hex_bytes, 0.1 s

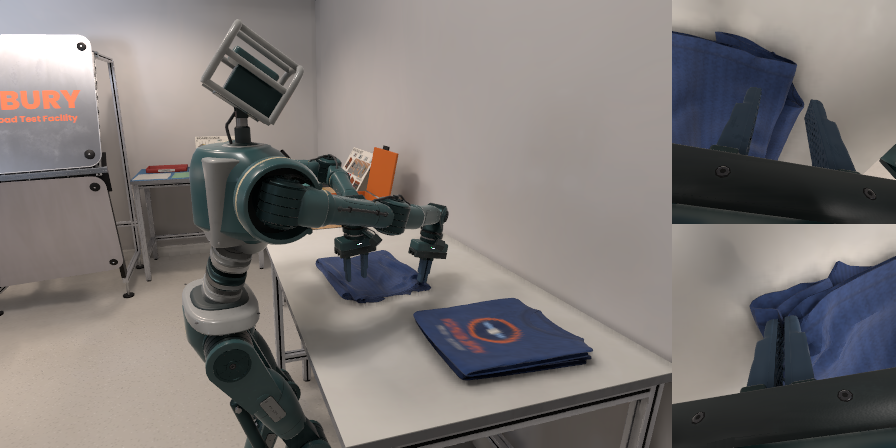R 269 548 1251, -16 98 -8, -93 -18 -32, 4. L 55 492 1147, 3 100 7, -90 6 -42, 39. Base. Camera 581, 0 28 96, 100 1 0

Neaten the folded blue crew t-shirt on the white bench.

800800800800800800F1F7FF80281A800800800A47800800800
